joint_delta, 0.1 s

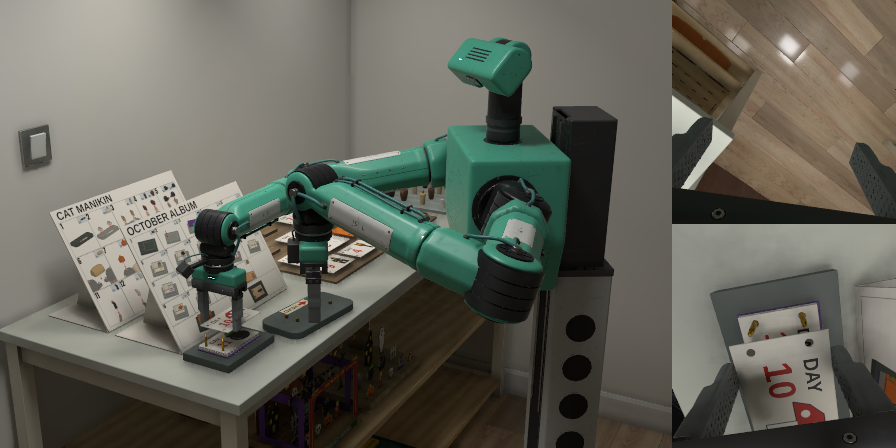R joints 81 -4 -83 59 -101 91 4, 656 119 83, 0 1 -100, 85 -52 0, 73. L joints 110 77 -93 118 102 -102 43, 457 407 252, 0 0 -100, 0 100 0, 110. Torso joints 582. Base. Camera 453 1839 876, -2 -95 -32, -100 2 0

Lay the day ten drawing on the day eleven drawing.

R498484497474498494490496 B500500500
